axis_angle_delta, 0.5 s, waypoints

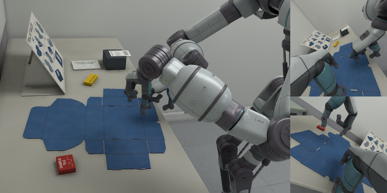R 550 97 58, 9 -1 -100, 100 0 9, 28, tips 24 24 136, 25 91 135, 8 54 92. L 658 214 154, -1 1 -100, -42 91 1, 48, tips 22 -11 153, 22 -104 155, 9 -55 93. Base. Camera 819 1204 772, -16 -85 -50, -99 13 10

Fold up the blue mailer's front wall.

right position: 0.0 -0.1 -2.2; rotation: 0.96 0.09 0.27 0.2; gripper: 2.8; thumb: 0.0 0.1 -0.2; index: 0.0 0.1 0.0; middle: 0.0 0.0 0.2
left position: 5.8 -8.3 -6.7; rotation: 0.00 -0.01 -1.00 19.4; thumb: 0.0 0.0 0.0; index: 0.0 0.0 0.0; middle: 0.0 0.0 0.0
base: 0.0 0.0 0.0
